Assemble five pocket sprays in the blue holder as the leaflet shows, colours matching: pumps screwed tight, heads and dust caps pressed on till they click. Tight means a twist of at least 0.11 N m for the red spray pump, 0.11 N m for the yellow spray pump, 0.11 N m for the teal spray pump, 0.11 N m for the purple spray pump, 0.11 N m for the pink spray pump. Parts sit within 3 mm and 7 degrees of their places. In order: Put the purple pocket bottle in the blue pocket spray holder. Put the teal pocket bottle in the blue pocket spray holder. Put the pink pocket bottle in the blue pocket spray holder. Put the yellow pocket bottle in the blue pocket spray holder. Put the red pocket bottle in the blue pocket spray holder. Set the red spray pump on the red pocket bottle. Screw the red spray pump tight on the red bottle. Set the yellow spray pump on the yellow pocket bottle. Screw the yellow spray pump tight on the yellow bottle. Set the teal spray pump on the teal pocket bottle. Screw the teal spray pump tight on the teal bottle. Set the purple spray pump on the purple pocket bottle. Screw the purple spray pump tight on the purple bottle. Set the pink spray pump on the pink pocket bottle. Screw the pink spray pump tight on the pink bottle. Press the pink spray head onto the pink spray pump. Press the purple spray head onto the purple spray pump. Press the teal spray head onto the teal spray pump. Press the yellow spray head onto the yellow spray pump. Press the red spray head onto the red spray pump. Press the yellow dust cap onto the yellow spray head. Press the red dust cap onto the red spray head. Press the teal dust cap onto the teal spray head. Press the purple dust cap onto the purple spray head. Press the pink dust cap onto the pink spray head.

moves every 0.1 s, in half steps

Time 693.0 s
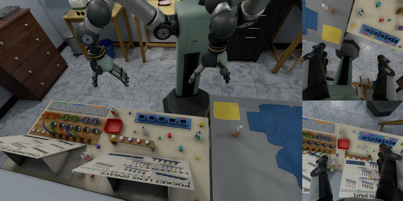C553 R444623368501600501600499505126t500425645i523574647m500574647r477574647e455549443 L553626364500600499400500495126t500576645i523426647m500426647r477426647e614550413

R502498504 L502498504
R503492502 L503492502
R502478501e501482494 L503478502e496484500
R502462501e500464496 L503462502e497466498
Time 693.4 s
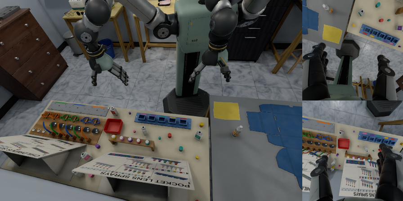C553 R444620368501600501600499505126t500425645i523574647m500574647r477574647e456547443 L553622364500600499400500495126t500576645i523426647m500426647r477426647e613548414

R502452504e500456496 L502454504e497458498
R504454505e500460496 L502458504e494460499
R503464502e498464496 L501466503e496466495
R502480501 L502480501e496480495
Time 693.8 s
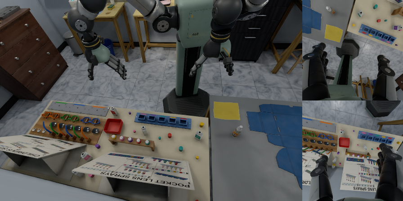C553 R444612368501600500600499505126t500425645i523574647m500574647r477574647e455538443 L553614364500600499400500495126t500576645i523426647m500426647r477426647e613539414

R501496503
hold
hold
hold
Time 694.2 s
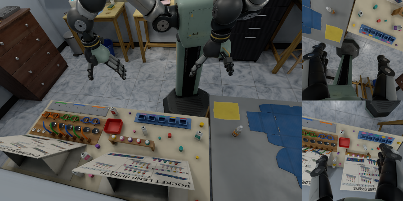C553 R444612368501600501600499505126t500425645i523574647m500574647r477574647e455538443 L553614364500600499400500495126t500576645i523426647m500426647r477426647e613538413

L502498504
hold
R500498504
R494498506498502499500
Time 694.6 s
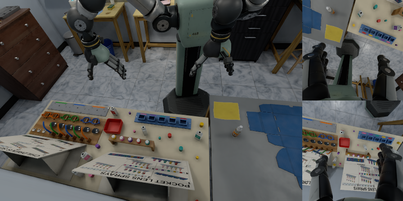C553 R443612368501600501600499505126t500425645i523574647m500574647r477574647e455538443 L553614364500600499400500495126t500576645i523426647m500426647r477426647e613538413

R489498510497504498500
R485498512495504497500
R482500514495504497500e488506519
R478502517493506496500e488506523
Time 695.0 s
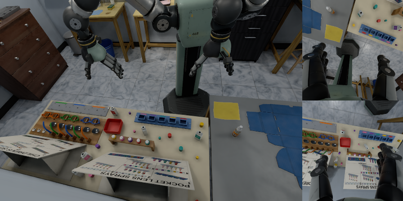C553 R439612370503600497600497502126t500425645i523574647m500574647r477574647e452539447 L552614364500600499400500495126t500576645i523426647m500426647r477426647e613538413

R476502520492506495500e483510527
R475506522493506493500e478514531
R475508522493508493500e475516532
R474512524491508492500e473522535
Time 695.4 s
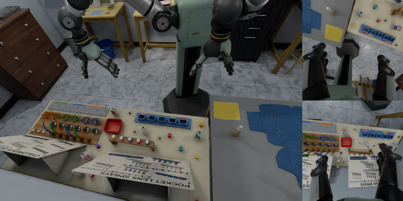C553 R434614374508599491600491497126t500425645i523574647m500574647r477574647e448542454 L553614364500600499400500495126t500576645i523426647m500426647r477426647e613538413

R474516524489508491500e471526539
R476522523489508488500e471530539
R480526521490508486500e469534538
R484530518488508485500e469540538
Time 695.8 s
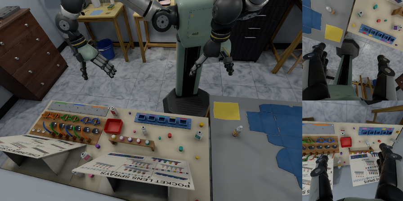C553 R428620378517597482598481492126t500425645i523574647m500574647r477574647e441548464 L553614364500600499400500495126t500576645i523426647m500426647r477426647e613538413

R489534514488506485500e468544536
R497540512487504483500e466550535
R503544507487504483500e468554532
R511548502487504483500
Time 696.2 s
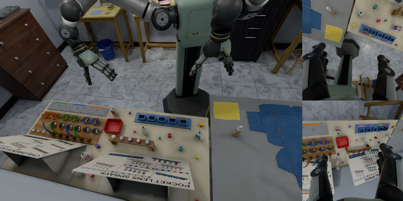C553 R428629379528592472594468491126t500425645i523574647m500574647r477574647e434559472 L553614364500600499400500495126t500576645i523426647m500426647r477426647e613538413

R519550496488502481500
R527552491488500478500
R535554489492500479500e471570505
R545558485495500478500e473574495
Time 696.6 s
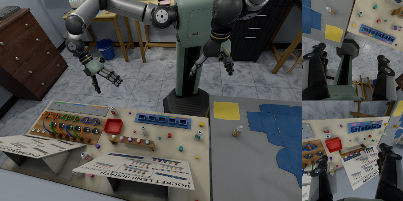C553 R435641377543584466588452493126t500425645i523574647m500574647r477574647e428573476 L553614364500600499400500495126t500576645i523426647m500426647r477426647e613538413

R552560481498500477500e475574487
R559562480501500479500e479574477
R568562479504498482500e482574465
R576560477509496482500e484570454
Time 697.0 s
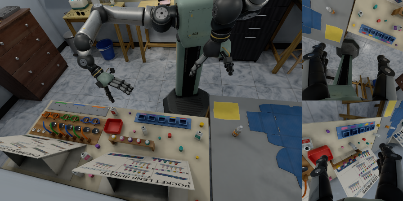C553 R448655372555577468579440493126t500425645i523574647m500574647r477574647e423589472 L553614364500600499400500495126t500576645i523426647m500426647r477426647e614538413

R580556477511494486500e488562448
R583550476511490490500e492550441
R586542479511488493500e500544432
R585534480512488496500e503534431
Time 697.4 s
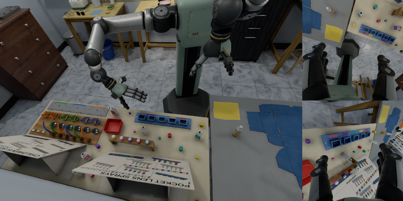C553 R466666367563575479575435493126t500425645i523574647m500574647r477574647e422600460 L553614364500600499400500495126t500576645i523426647m500426647r477426647e614538413

R585526480512486500500
R579522483511486505500
R573516484509486508500e514504429 Le494502499
R565512486507484511500e516490430
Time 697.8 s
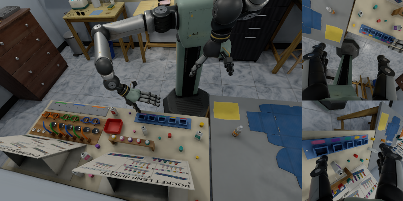C553 R482671363562578492578438495126t500425645i523574647m500574647r477574647e424604445 L553614364500600499400500495126t500576645i523426647m500426647r477426647e613538413

R558504487507484516500e519480427
R550502489507486519500e523476429
R536500492506490520500e520472442
R526496493503490521500e524464447
